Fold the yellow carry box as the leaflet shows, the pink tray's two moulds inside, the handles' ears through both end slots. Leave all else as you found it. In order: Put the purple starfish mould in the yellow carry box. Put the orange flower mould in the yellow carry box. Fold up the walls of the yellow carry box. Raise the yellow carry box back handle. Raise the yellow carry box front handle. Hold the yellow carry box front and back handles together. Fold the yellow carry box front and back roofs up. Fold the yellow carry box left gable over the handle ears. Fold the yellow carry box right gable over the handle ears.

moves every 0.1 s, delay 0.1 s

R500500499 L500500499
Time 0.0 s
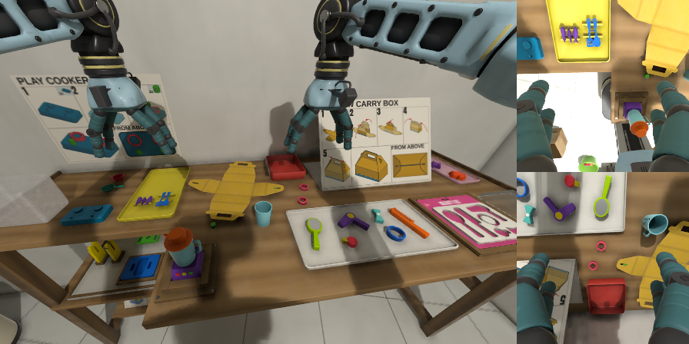C533 R533543347500600500401500489112t519434631i519566631m481566631r481434631e571509283 L434542337500600500599500511112t519566631i519434631m481434631r481566631e415510266 E494533

E490506
E464519
E431537
E404551
E395556
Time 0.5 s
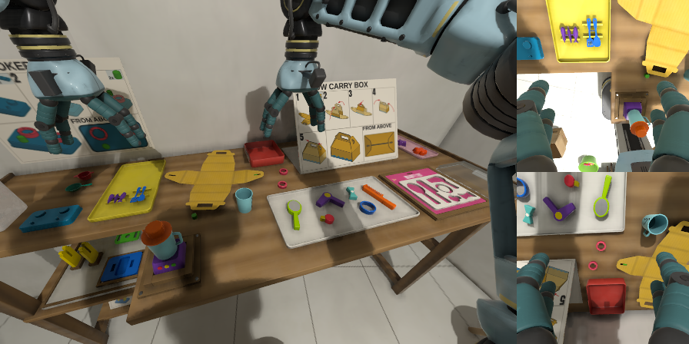C539 R512542351500600500404500473112t519434631i519566631m481566631r481434631e560507295 L416540325500600500596500527112t519566631i519434631m481434631r481566631e410508252 E484538

E408549
R501499499 L501499499 E438533
hold
hold
hold
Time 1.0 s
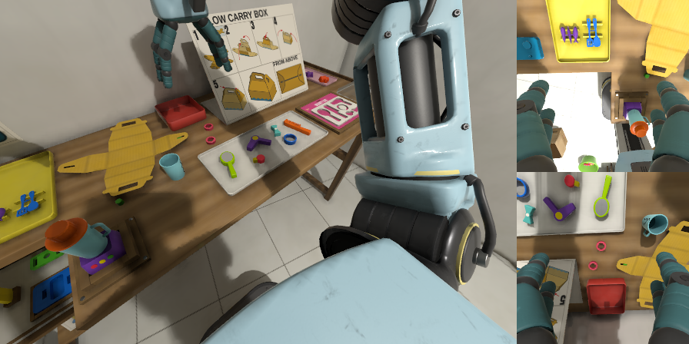C550 R465537349500600500421500439112t519434631i519566631m481566631r481434631e531503315 L386536289500600500579500561112t519566631i519434631m481434631r481566631e407504219 E462550

hold
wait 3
R501497499 L501497499
R501491499e498492500 L501491499e500492501
R501484499e499484501 L501484499e500484501
R501476499e499477501 L501476498e499477501
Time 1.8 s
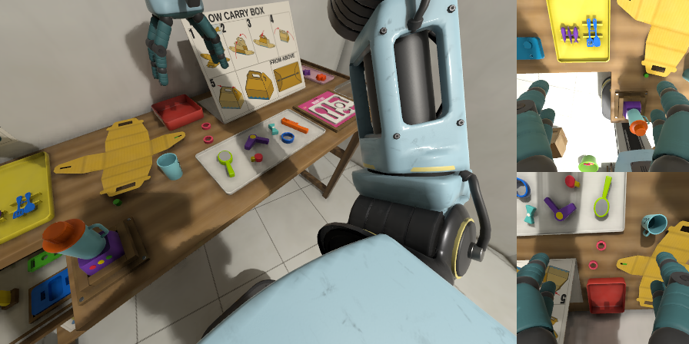C551 R465537349500600499422500438112t519434631i519566631m481566631r481434631e530504315 L385535288500600500579500562112t519566631i519434631m481434631r481566631e408504218 E462550

R501470499e497475500 L501470498e500475503
R501468499e496474499 L501468499e501474504
R500468499e496474499 L501469499e502474505
R500471499e497475500 L501471499e501474504
R501473499e498475500 L500472499e500475503
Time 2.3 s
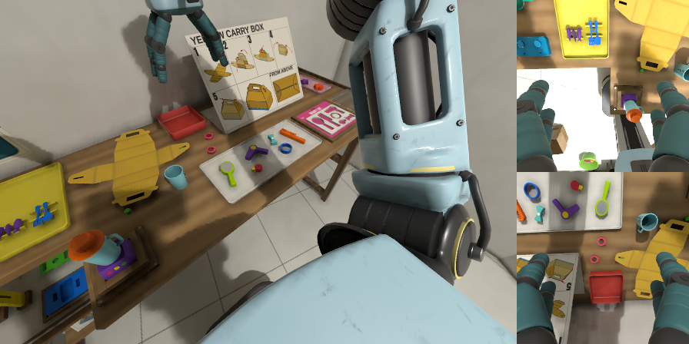C550 R465535349500600500421500438112t519434631i519566631m481566631r481434631e530504315 L386534288500600500579500562112t519566631i519434631m481434631r481566631e408505219 E462550

R501475499e499475501 L500474499e500475502
R501475499e499475501 L501475499e500475502
R501474499e498475501 L501475499e500475502
R501474499e498475501 L501474499e500475502
R501473499e498475500 L501473499e500475502
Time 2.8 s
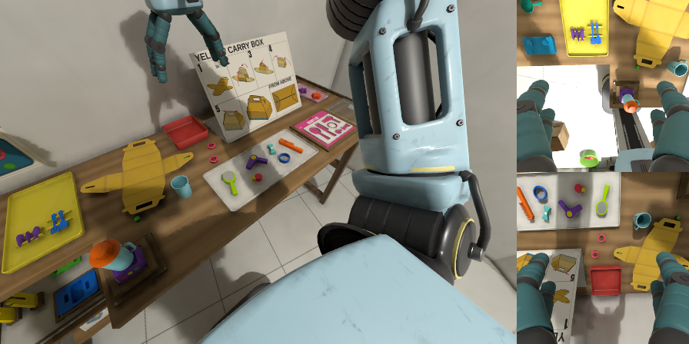C550 R465535349500600500421500438112t519434631i519566631m481566631r481434631e530504315 L385534288500600500579500562112t519566631i519434631m481434631r481566631e408504219 E462550

R501474499e498475500 L501473499e500475502
R501474499e498475500 L501473499e500475502
R501474499e498475501 L501474499e499475502
R501476499e499475501 L501476499e499475501
R501480499e501476502 L501481499e497476499
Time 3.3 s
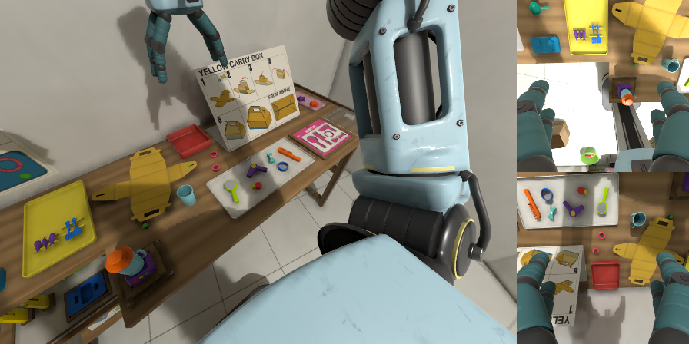C550 R465535349500600500421500438112t519434631i519566631m481566631r481434631e530504315 L385534288500600500579500562112t519566631i519434631m481434631r481566631e408505219 E462550

R501487499e501483502 L501488499e498483500
hold
R501498499
hold
hold
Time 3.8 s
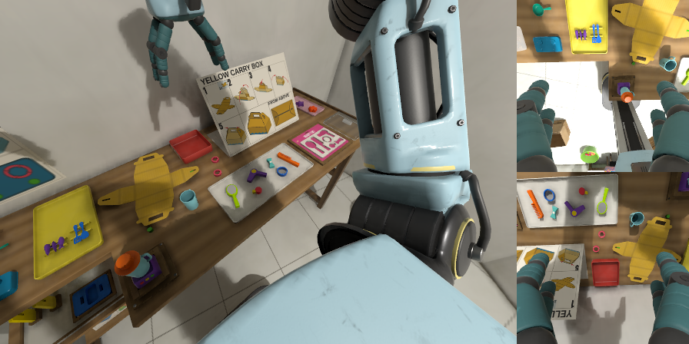C550 R465537349500600500421500438112t519434631i519566631m481566631r481434631e531503315 L385536288500600500579500562112t519566631i519434631m481434631r481566631e407504218 E462550

hold
R498502494500487500500t500506500i500494500m500494500r500506500 L512502494500488500500t500494500i500506500m500506500r500494500
R496505489500475500500t500512500i500488500m500488500r500512500 L524505490500475500500t500488500i500512500m500512500r500488500e497497484
R494508485500465500500t500512500 L532508487500466500500t500488500i500512500m500512500r500488500e495497478
R494509484500463500500t500511500i500489500m500489500r500511500 L535510486500463500500t500489500i500511500m500511500r500489500e494499479
R493513484500462500500t500511500i500489500m500489500r500511500 L535514486500463500500t500489500i500511500m500511500r500489500e494500480
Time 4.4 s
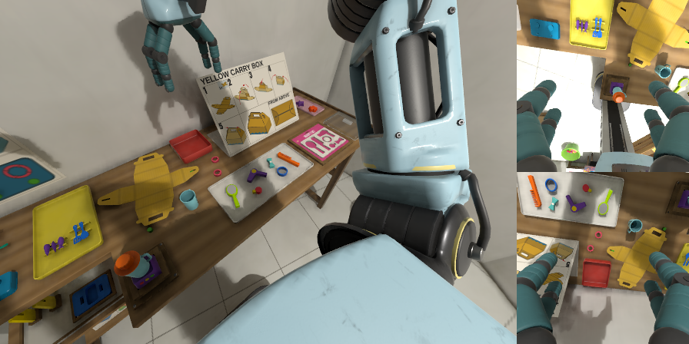C550 R463539346500600500438500422095t519445631i519556632m481556632r481444632e531503316 L392538286500600500563500578095t519555631i519444631m481444631r481556631e407502213 E462550

R492518484500462500500t500511500i500489500m500489500r500511500 L536518486500463500500t500489500i500511500m500511500r500489500e493502481
R493522485500462500500t500511500i500490500m500490500r500510500 L536522486500463499500t500489500i500511500m500511500r500489500e490505483
R493525485500462500500t500504500i500491500m500491500r500509500 L535525486500463499500t500499500i500502500m500502500r500498500e489508486
R494530484500463500500t500504500i500496500m500496500r500504500 L535530486500463499500t500491499i500515499m500515499r500485499e490508488
R493534484500463501500i500496500m500496500r500504500 L536535486500462499500t500497500i500504500m500504500r500496500e490509491
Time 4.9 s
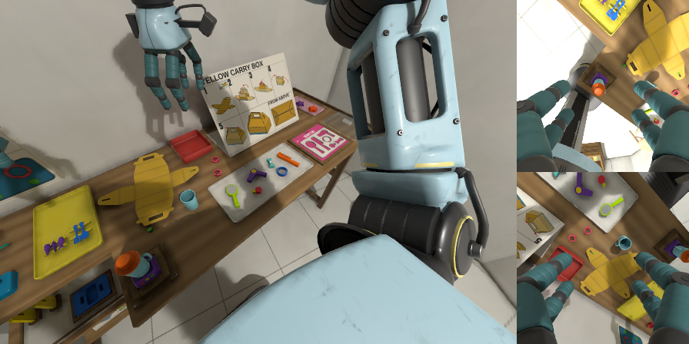C550 R460547340501600500490500400066t519460631i519542632m481542632r481458632e532506319 L406546281499600500512500599067t519541631i519457631m481457631r481543631e403503205 E462550

R493538484499463501500t500505499i500494499m500494499r500506499 L536539486500462499500t500499500i500501500m500501500r500499500e491508493
R493540485499462500500t500501500i500498500m500498500r500502500 L535542486500463499500t500501500i500498500m500498500r500502500e491509496
R493546485500462500500t500505499i500492499m500492499r500508499 L535547486500463499500e492508500
R493551484500462500500t500499500i500501500m500501500r500499500 L536553486500463499500
R493555484500462501500 L536556486500463499500
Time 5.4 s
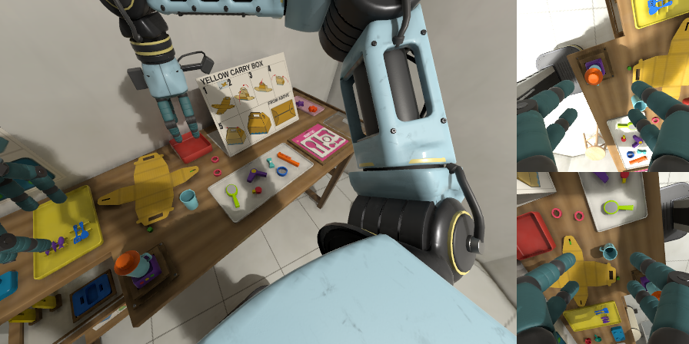C550 R456564334501600500545500411056t519464631i519536631m481536631r481464631e532511324 L421563275499600500458499591060t519538631i519462631m481462631r481538631e400506201 E462550

R494553485499464501500 L535555486500465499500
R496537489499475501500 L524538490500475499500
L513519494
R500505497
hold
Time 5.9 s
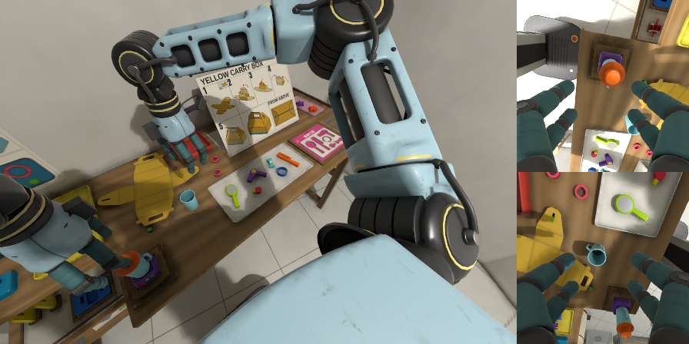C550 R454583329500600500579500439059t519463631i519537631m481537631r481463631e530519328 L433582270499600500423500564060t519538631i519462631m481462631r481538631e401505204 E462550

L501500499
L501500500500500500500
hold
hold
hold
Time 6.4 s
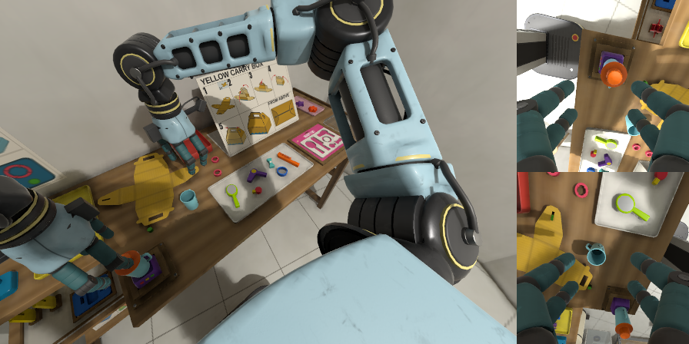C550 R454583329500600500579500439059t519463631i519537631m481537631r481463631e530519328 L433583271500600500423500564060t519538631i519462631m481462631r481538631e401506205 E462550

hold
R501498499 L501499499
hold
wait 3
B502497498
B506491495
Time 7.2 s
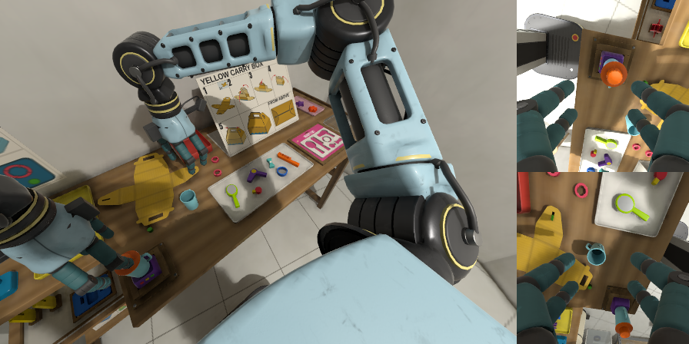C550 R454582329500600500579500439059t519463631i519537631m481537631r481463631e530519328 L433583271500600500423500564060t519538631i519462631m481462631r481538631e401505205 E462550

R502500500 B510484492
R503501502500500500500 B514478489
B518471485
B522465482
B525460479
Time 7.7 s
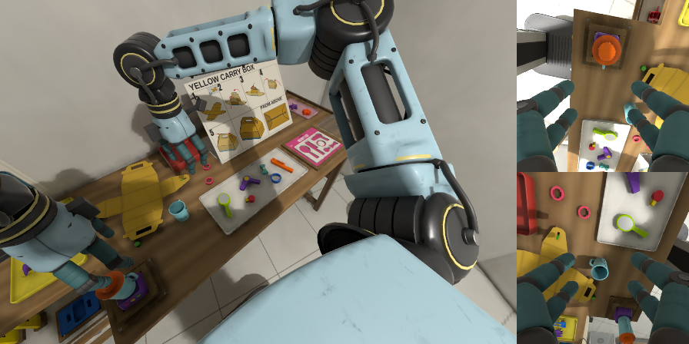C550 R454583329500600500579500439059t519463631i519537631m481537631r481463631e530519329 L433583271500600500423500564060t519538631i519462631m481462631r481538631e402506206 E462550

B527455477
B530451475
B533447473
B534443470
B536440469
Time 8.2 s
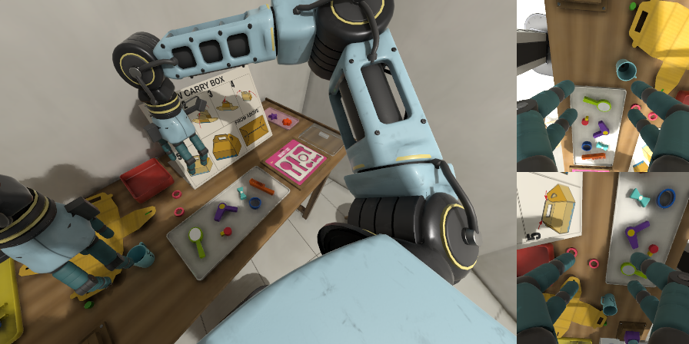C550 R454582329500600500579500439059t519463631i519537631m481537631r481463631e530519329 L433583271500600500423500564060t519538631i519462631m481462631r481538631e401506205 E462550

B537439469
L502499499 B538438468
B538438468
B537438468
B537439468
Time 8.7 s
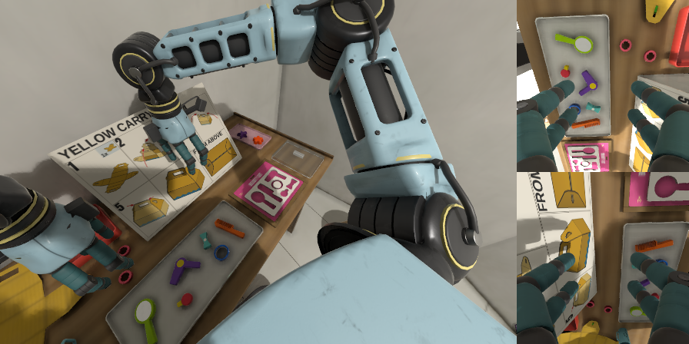C550 R454583328500600500579500439059t519463631i519537631m481537631r481463631e533519332 L433583270500600500423500564060t519538631i519462631m481462631r481538631e402505209 E462550

B536440469
B535443471
B532446473
B530450474
B528455476
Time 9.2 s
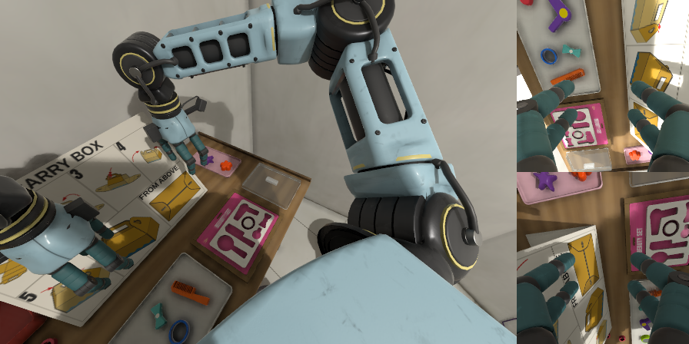C551 R454583328500600500579500439059t519463631i519537631m481537631r481463631e530519328 L433583270500600500423500564060t519538631i519462631m481462631r481538631e401505204 E462550

B525460479
B521465482
B518471485
B514478488
B510484492
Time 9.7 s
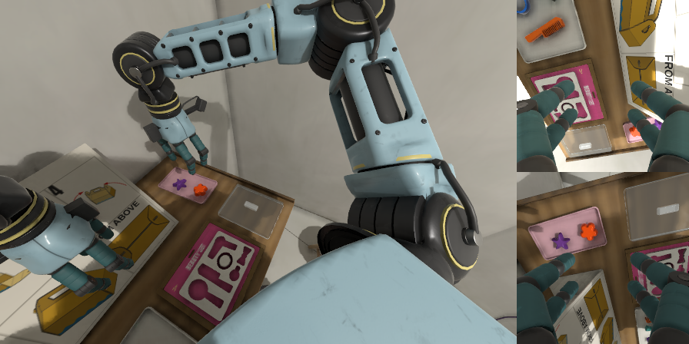C551 R454583328500600500579500439059t519463631i519537631m481537631r481463631e530519327 L433582270500600500423500564060t519538631i519462631m481462631r481538631e401505204 E462550

B506490495
hold
hold
hold
hold
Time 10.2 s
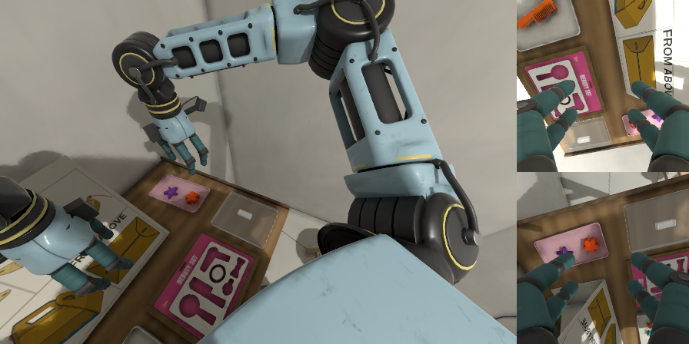C551 R454582328500600500579500439059t519463631i519537631m481537631r481463631e530519328 L433582270500600500423500564060t519538631i519462631m481462631r481538631e401505204 E462550

hold
hold
hold
hold
R488514501500496500500t500502500i500498500m500498500r500502500
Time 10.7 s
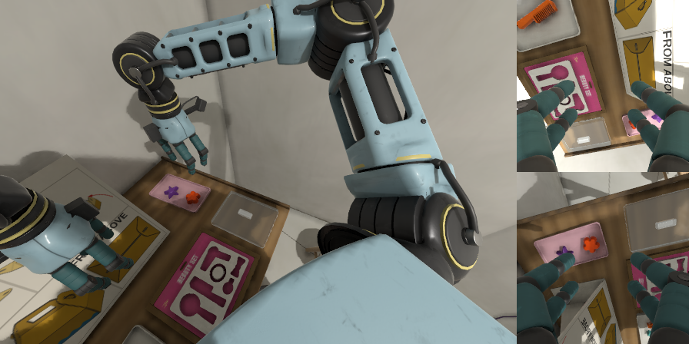C550 R454583328500600500579500439059t519463631i519537631m481537631r481463631e530519328 L433583270500600500423500564060t519538631i519462631m481462631r481538631e401506204 E462550

R475528504500492500500t500505500i500495500m500495500r500505500
R465540507500489500500
R461543507501488500500i500495500m500495500r500505500
R462543507501487501500t500509499i500486498m500486498r500514498
R462543506501487501500t500503499i500495499m500495499r500505499
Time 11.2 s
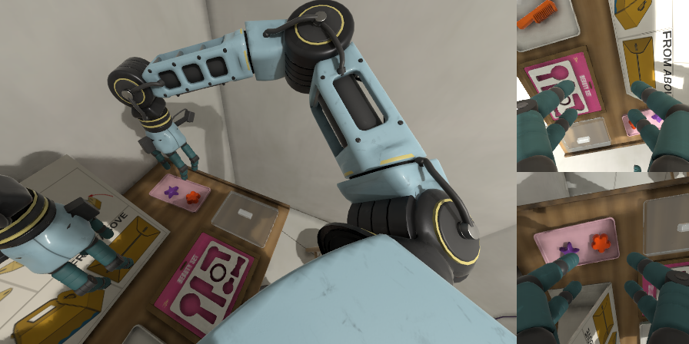C550 R444594331501600499585499448050t519467631i519533631m481533631r481467631e519525328 L433583270500600500423500564060t519538631i519462631m481462631r481538631e401505204 E462550

R463543506501487502500t500499500i500502500m500502500r500498500
R464544506501488501500
R468544506501491501500
R475542504
R485529502
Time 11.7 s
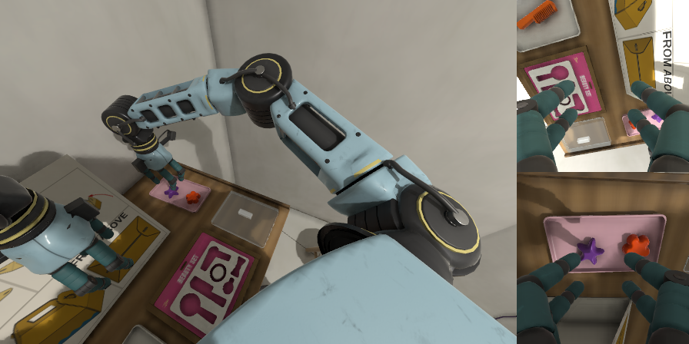C550 R428612334502600499593498464046t519468631i519531631m481531631r481469631e501540324 L434583270500600500423500564060t519538631i519462631m481462631r481538631e401505204 E462550

R493515501
R499504501501500502500
hold
hold
R501500499
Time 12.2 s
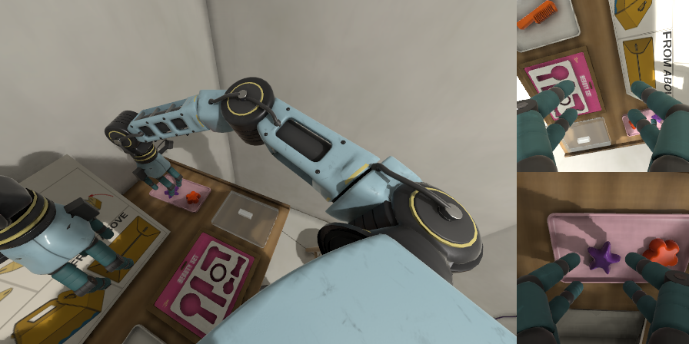C550 R424620334500600500594500465047t519468631i519532631m481532631r481468631e497546321 L434583270500600500423500564060t519538631i519462631m481462631r481538631e401505204 E462550

R501504500
R502512501
R503519502t500512500i500488500m500488500r500512500
R503522502
R502518501t500512500i500488500m500488500r500512500
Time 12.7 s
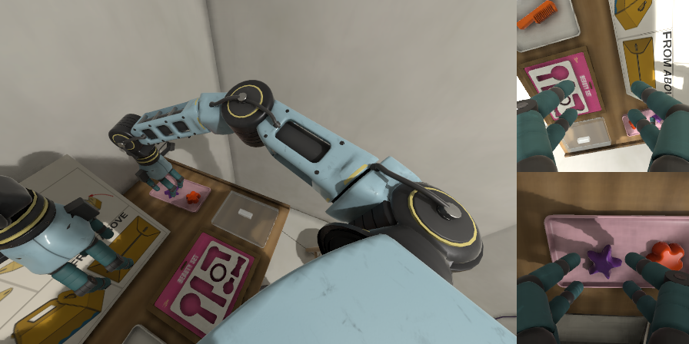C550 R424622335500600500594500465047t519468631i519532631m481532631r481468631e497548321 L434583270500600500423500564060t519538631i519462631m481462631r481538631e401505205 E462550

Rt500502499i500496499m500496499r500504499
Rt500505499i500492498m500491498r500509498
Rt500508497i500486495m500486495r500514495
Rt500510497i500485495m500484495r500516495
hold
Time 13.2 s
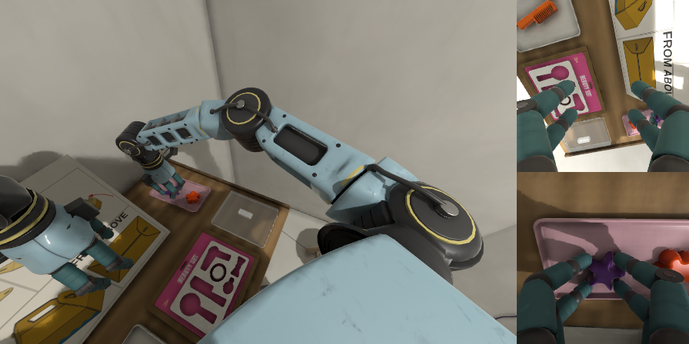C550 R424628335500600500594500465020t519482630i519518630m481520631r481480631e496551321 L433583270500600500423500564060t519538631i519462631m481462631r481538631e401506205 E462550

Rm500485495
Rr500515495
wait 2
R502490499
R503477499
R510461499
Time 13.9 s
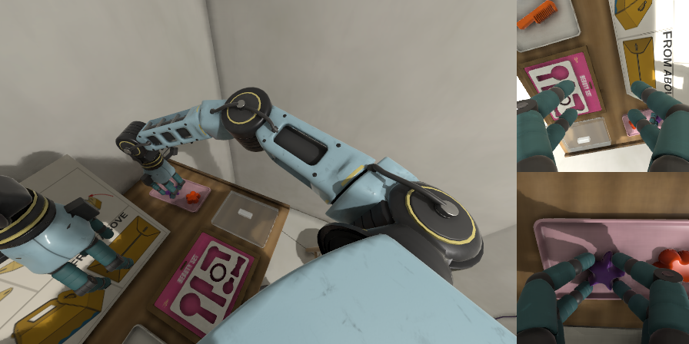C550 R424627335500600500594500465016t519484629i519517630m481519630r481480631e497550321 L433583270500600500423500564060t519538631i519462631m481462631r481538631e401506205 E462550

R517449499e519465510
R524443499
R527440499
R529440499
R531442499499501499500
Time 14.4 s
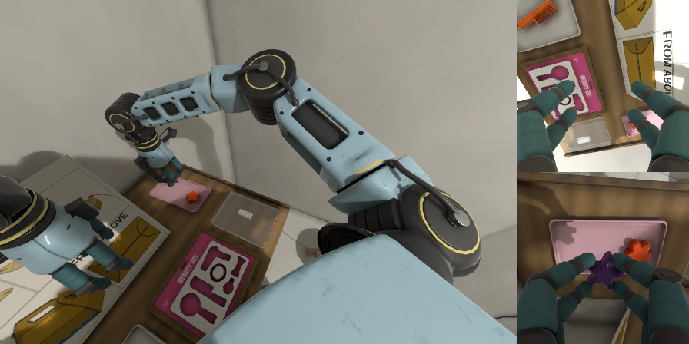C550 R431607335499600501594501465015t519485629i519517630m481519630r481480631e506536326 L434583270500600500423500564060t519538631i519462631m481462631r481538631e401506204 E462550

R535450498499505499500
R541461498499510499500 L501501502t500495500i500505500m500505500r500495500
R547474498499515499500 L504509517500497500500
R551484498499519499500 L507518535500493500500t500495500i500505500m500505500r500495500
R554492499499522499500e549487504 L509525548500491500500i500504500m500504500r500496500
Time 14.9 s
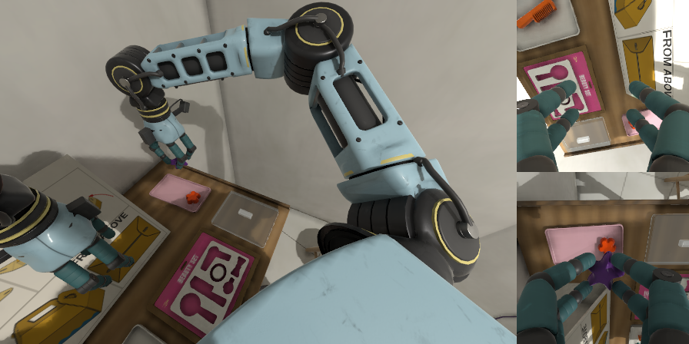C550 R444588335499600501591501458015t519485629i519516630m481519630r481480631e523524329 L434583271500600500423500564056t519536631i519464631m481464631r481536631e402506206 E462550

R555495499499523499500 L510528553500490500500t500492499i500512498m500512498r500488498
R556495498499523499500 L510528553501490500500t500499500i500501500m500501500r500499500
R556494497499523499500 L510528552502490500500t500501500
R555494497499523499500 L509528552502490501500
R555495497499523499500 L509528553502490501500
